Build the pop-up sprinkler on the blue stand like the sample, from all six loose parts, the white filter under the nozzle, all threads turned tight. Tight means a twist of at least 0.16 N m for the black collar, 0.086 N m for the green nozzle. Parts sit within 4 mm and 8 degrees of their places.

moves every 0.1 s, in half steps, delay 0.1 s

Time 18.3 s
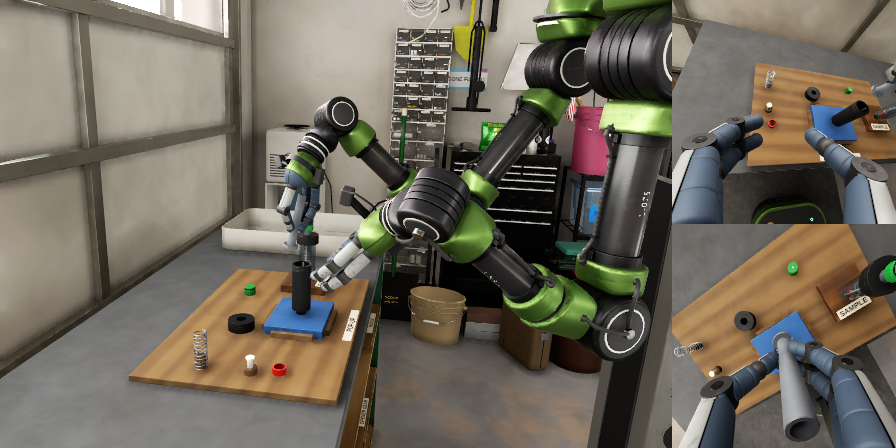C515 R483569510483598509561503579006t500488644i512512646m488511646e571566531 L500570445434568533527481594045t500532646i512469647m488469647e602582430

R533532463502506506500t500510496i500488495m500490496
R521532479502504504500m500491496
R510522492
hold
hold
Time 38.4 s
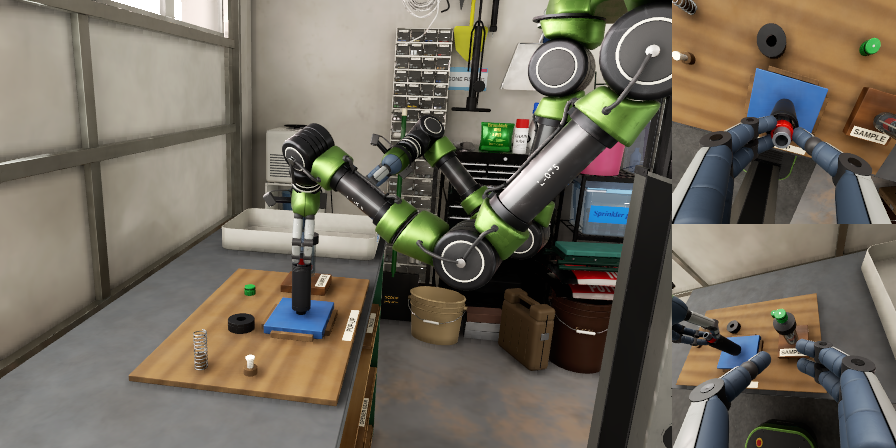C515 R517561559427568490505519598028t500477645i512521646m488521646e615581544 L486585506495600496498504600016t500517645i512484646m488484646e558566455

Lt500502500i500498500m500498500
Lt500503500i500497500m500496500
Lt500504500i500496500m500496500
Lt500510500i500490500m500490500
hold
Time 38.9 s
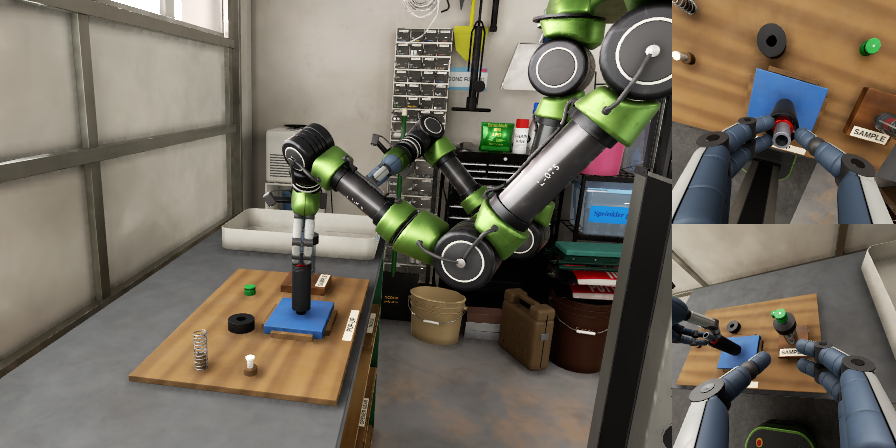C515 R517561559427568490505519598028t500477645i512521646m488521646e615581544 L486584506495600496498504600023t500521645i512481646m488480646e558566455

Li500493500
Lt500503500
L502498498
L502478498
L500454496500502502500
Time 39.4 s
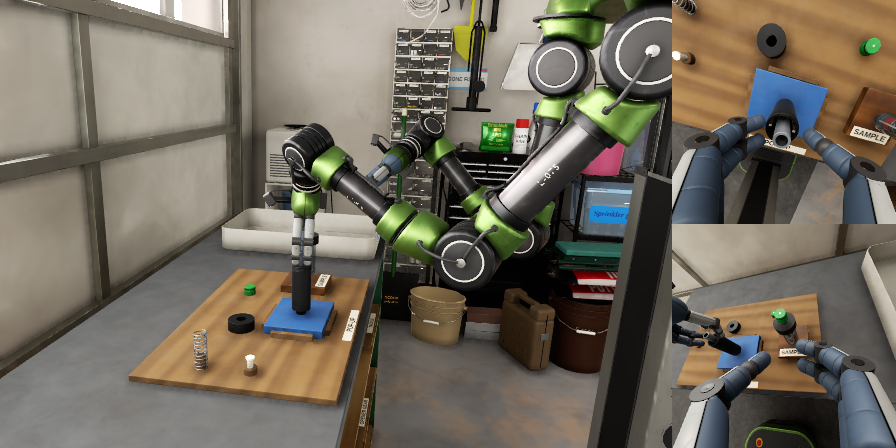C515 R517561559427568490505519598028t500477645i512521646m488521646e615581544 L486584506495600496498504600041t500530645i512471646m488472646e558566455

L487432480502504512500
L472428457503506522500
L452448432507508532500m500499500
L437478412507508536500
L430508401507510540500
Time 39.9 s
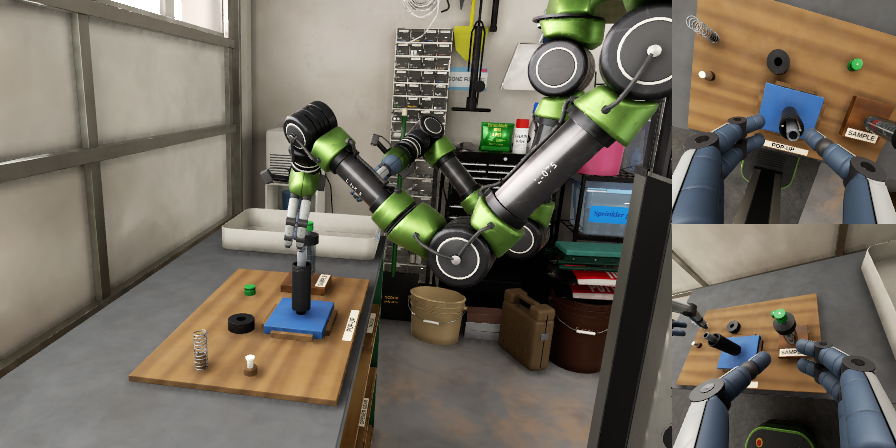C515 R517561560427568490505519598028t500477645i512521646m488521646e615581544 L481573501485599498501502600041t500530645i512471646m488472646e555565453

L426526399507510540500
L426538399507510540500
L428544401506508542500
L429552403504508542500
L431558405504508542500
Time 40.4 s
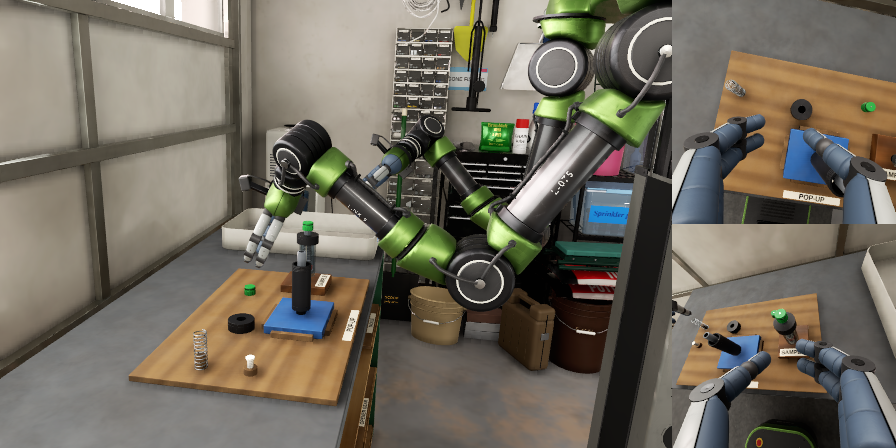C515 R517561559427568490505519598028t500477645i512521646m488521646e615581544 L465577480458591505508498600041t500530645i512471646m488471646e560570442

L431564407502508542500
L435568412502508542500
L445568424503506538500
L456562438503506532500
L472550457501504524500
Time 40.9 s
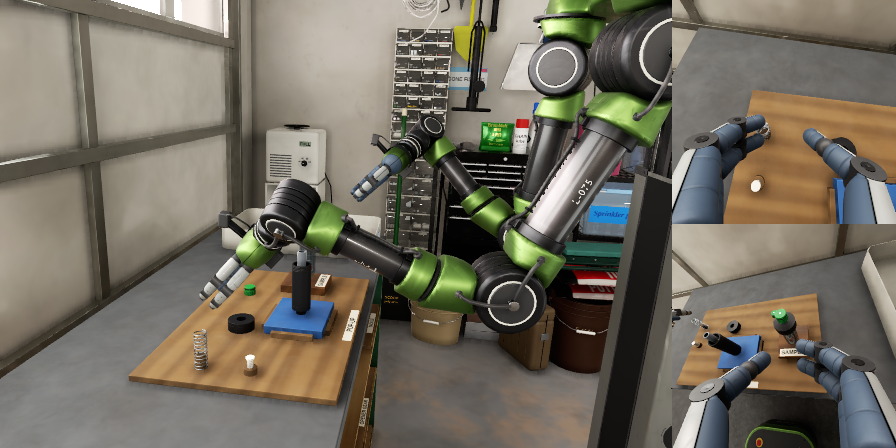C515 R517561559427568490505519598028t500477645i512521646m488521646e615581544 L450589462434574511514499599041t500530645i512471646m488471646e567574433

L483536473499502516500
L492520488
L498510494500500504500
hold
hold
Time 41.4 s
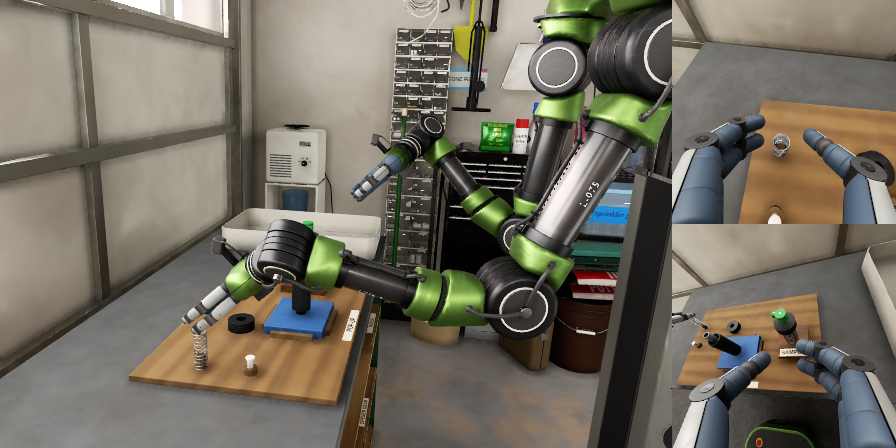C515 R517561559427568490505519598028t500477645i512521646m488521646e615581544 L445596456426566512516500599041t500530645i512471646m488471646e569575431

hold
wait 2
L502510500
L502520502
L504534502
L504544500
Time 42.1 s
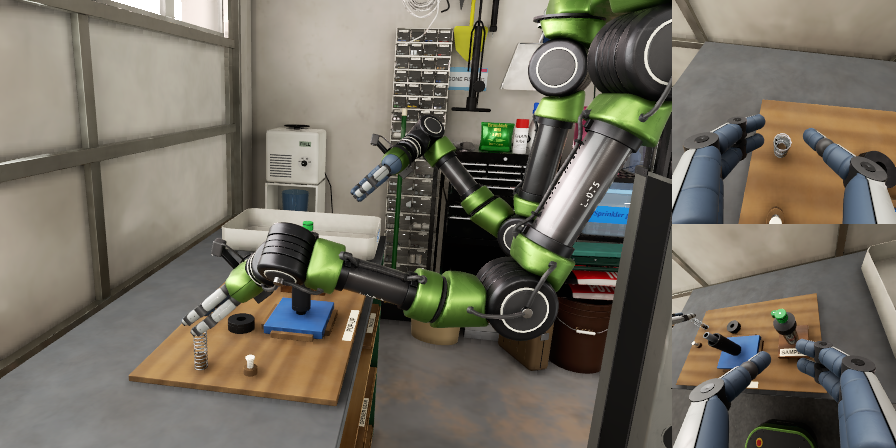C515 R517561559427568490505519598028t500477645i512521646m488521646e615581544 L445598456426566512516500599041t500530645i512471646m488471646e569575431

L504544500
L502538500
L502528500
L502520500
hold
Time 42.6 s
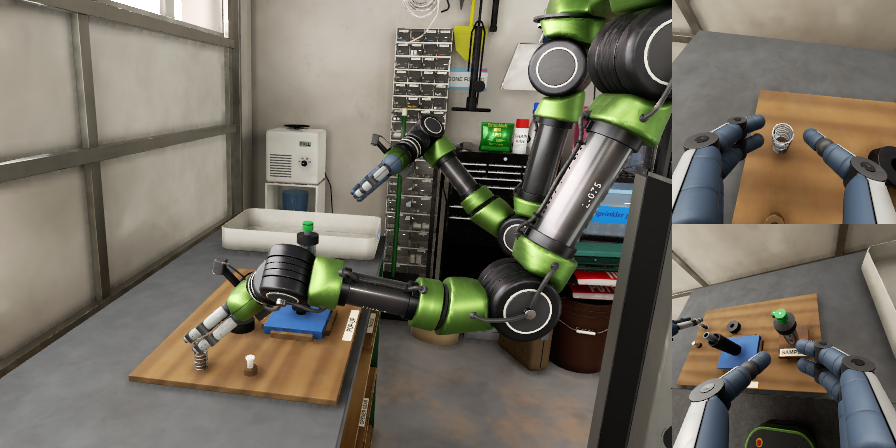C515 R517561559427568490505519598028t500477645i512521646m488521646e615581544 L446606456426566512516500599041t500530645i512471646m488471646e571575431

hold
hold
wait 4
Lt500492500i500508500m500507500
Lt500489500i500512500m500511500
Lt500489500i500512500m500511500
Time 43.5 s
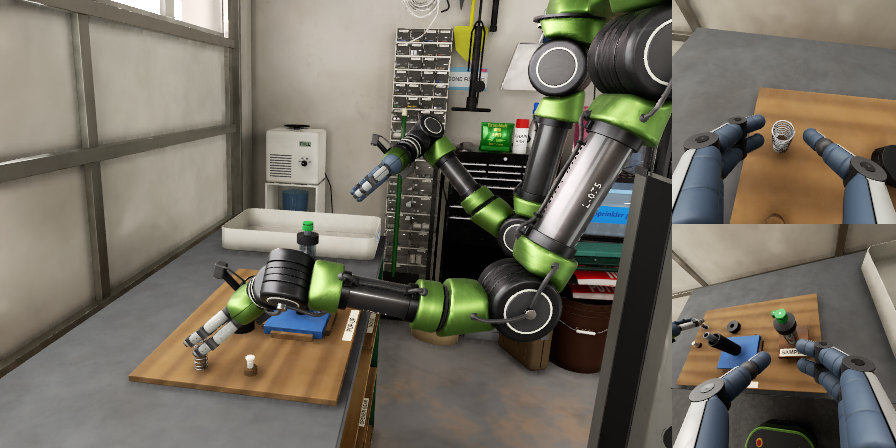C515 R517561559427568490505519598028t500477645i512521646m488521646e615581544 L446607456426566512516500599039t500528645i512473647m488472646e571575431

Lt500496500i500501500m500504500
Lt500497499i500503499m500502500
Lt500494498i500505498m500504499
Lt500492497i500508498m500506498
hold
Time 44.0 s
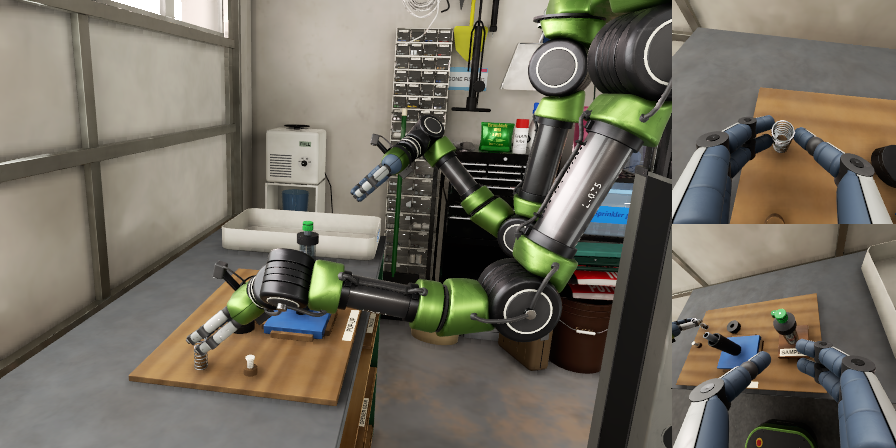C515 R517561559427568490505519598028t500477645i512521646m488521646e615581544 L446607456426566512516500599020t500518645i512482646m488481646e571575431

L502498498
L502490498
L502480500t500497499i500503499m500503499
L502470500
L500460500
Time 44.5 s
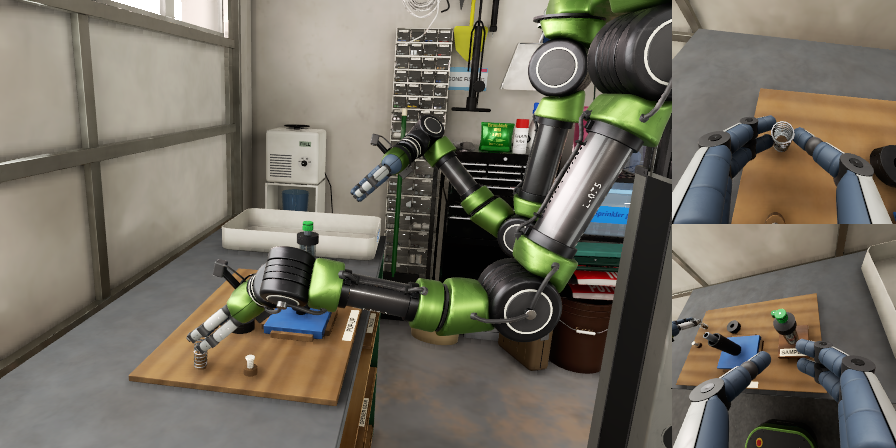C515 R517561559427568490505519598028t500477645i512521646m488521646e615581544 L446606456426566512516500599018t500517644i512483646m488482646e571575431

L500452500
L500452500
L502460500
L502472500
L502484498
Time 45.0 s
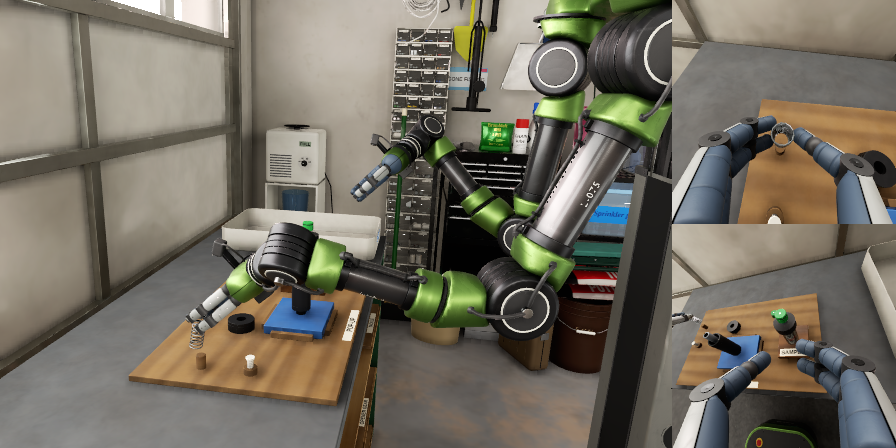C515 R517561559427568490505519598028t500477645i512521646m488521646e615581544 L446596456426566512516500599018t500518644i512483646m488482646e569575431

hold
hold
hold
L517494517500504500500
L535486535500508500500
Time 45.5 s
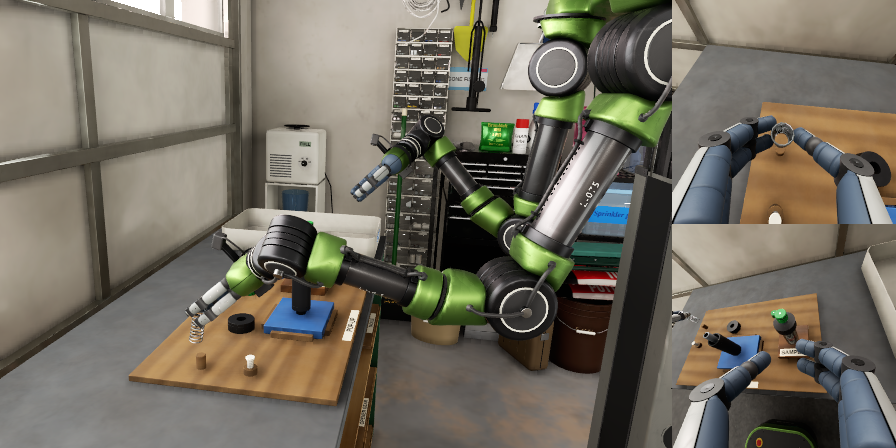C515 R517561559427568490505519598028t500477645i512521646m488521646e615581544 L446594456426566512516500599018t500518644i512483646m488482646e569575431

L556468558500512498500
L569450573500516498500
L577438581500518498500
L579432583500518500500
L579430581500518500500t500495499i500504499m500505499
